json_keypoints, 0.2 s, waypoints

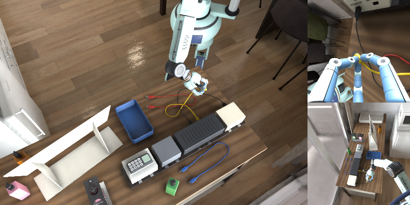R 477 144 74, -25 59 -77, 29 -71 -64, 7, tips 0 -8 143, 14 5 145, -12 4 144. Base. Camera 1274 105 1190, -49 -14 -86, -28 96 0
{"arm": {"points": [506.6, 72.8, 166.1, 472.9, 153.7, 83.1, 480.7, 134.4, 65.5], "thumb": [0.0, -7.7, 143.2], "index": [13.6, 5.2, 144.7], "middle": [-11.9, 3.9, 144.4]}, "base": [0.0, 0.0, 0.000]}

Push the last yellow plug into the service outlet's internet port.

{"arm": {"points": [493.8, 80.0, 165.7, 486.1, 164.6, 80.4, 487.5, 149.3, 67.5], "thumb": [0.0, -7.1, 143.0], "index": [4.7, 3.3, 141.4], "middle": [-4.6, 2.3, 141.1]}}
